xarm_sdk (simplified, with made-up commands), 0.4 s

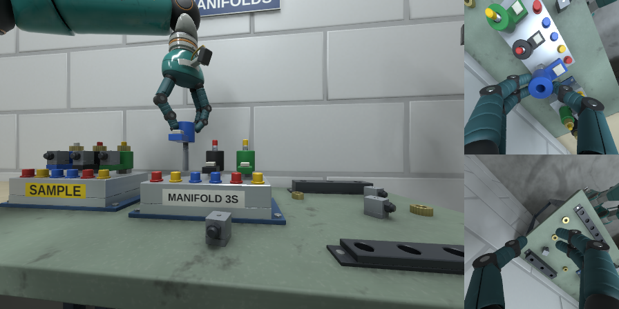R 465 -396 195, 1 1 -100, -77 63 0, 45, tips 0 -32 145, 12 30 146, -12 30 146. L 502 143 167, 0 -2 -100, -78 63 -1, 29, tips 0 23 145, 12 -23 147, -12 -23 146. Base. Head 6 0. Camera 183 9 104, 99 10 0, 10 -99 0
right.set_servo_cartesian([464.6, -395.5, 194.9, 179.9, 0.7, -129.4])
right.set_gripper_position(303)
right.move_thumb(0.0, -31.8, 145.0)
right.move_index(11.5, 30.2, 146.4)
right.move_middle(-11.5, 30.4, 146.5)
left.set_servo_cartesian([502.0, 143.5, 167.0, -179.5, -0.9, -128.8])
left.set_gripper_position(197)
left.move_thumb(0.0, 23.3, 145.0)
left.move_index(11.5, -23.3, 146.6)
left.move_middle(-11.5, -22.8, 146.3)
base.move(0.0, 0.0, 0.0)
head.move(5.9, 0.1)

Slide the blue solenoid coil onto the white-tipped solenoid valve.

right.set_servo_cartesian([464.5, -395.6, 194.9, 179.9, 0.7, -129.4])
right.set_gripper_position(304)
right.move_thumb(0.0, -32.1, 145.0)
right.move_index(11.5, 30.4, 146.5)
right.move_middle(-11.5, 31.0, 146.6)
left.set_servo_cartesian([502.0, 143.5, 132.2, -179.5, -0.9, -128.8])
left.set_gripper_position(99)
left.move_thumb(0.0, 5.7, 138.7)
left.move_index(11.5, -9.3, 141.6)
left.move_middle(-11.5, -9.6, 142.6)
base.move(0.1, 0.0, 0.0)
head.move(5.9, 0.0)
